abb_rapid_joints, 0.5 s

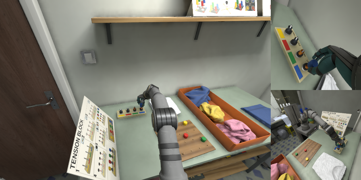R joints 12 51 -5 58 32 43 -50, 666 -90 891, -1 -1 -100, 95 30 -2, 29, tips 12 18 105, 20 60 105, 5 61 105. Torso joints 490. Base. Camera 25 135 1482, 80 -22 -56, -27 -96 0
MoveAbsJ [11.7,50.9,-5.3,58.4,32.5,43.2,-50.2], vmax, fine, tool0;
g_MoveTo 29.3;
Set_thumb [12.2,18.2,104.6];
Set_index [20.1,59.6,105.3];
Set_middle [5.1,60.6,105.3];
Set_torso [490.5];
Set_base [0.0,0.0,0.0];

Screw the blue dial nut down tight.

MoveAbsJ [17.9,58.6,1.4,44.7,33.3,56.7,-66.0], vmax, fine, tool0;
g_MoveTo 28.9;
Set_index [20.1,59.0,105.2];
Set_middle [5.1,60.7,104.9];
